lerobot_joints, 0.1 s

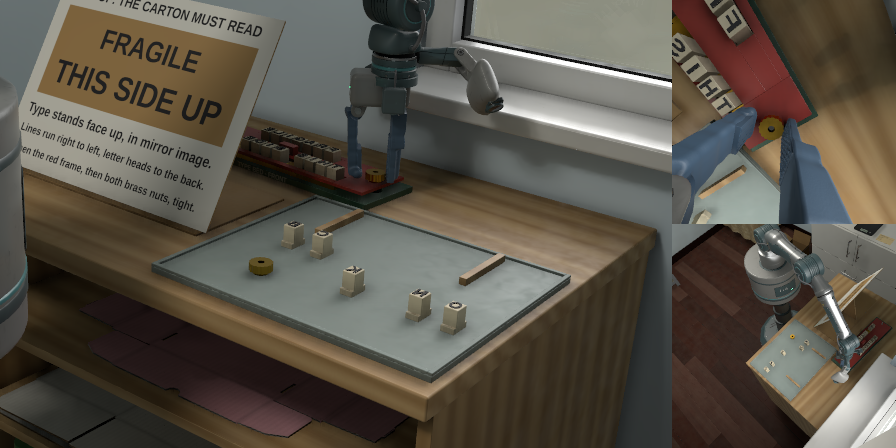R joints -3 73 58 -1 49 128, 742 34 41, 0 -1 -100, 82 -57 1, 35. Torso joints 349. Base. Camera -241 -1151 576, 56 74 -37, 81 -58 6
{"j1.pos": -2.9, "j2.pos": 72.6, "j3.pos": 58.4, "j4.pos": -0.6, "j5.pos": 48.7, "j6.pos": 127.8, "grip.pos": 39, "t1.pos": 348.7, "forward.pos": 0.0, "left.pos": 0.0, "turn_left.pos": 0.0}

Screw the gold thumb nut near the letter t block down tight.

{"j1.pos": -3.5, "j2.pos": 73.0, "j3.pos": 57.4, "j4.pos": -0.5, "j5.pos": 49.1, "j6.pos": 97.8, "grip.pos": 39, "t1.pos": 348.7, "forward.pos": 0.1, "left.pos": 0.0, "turn_left.pos": 0.0}
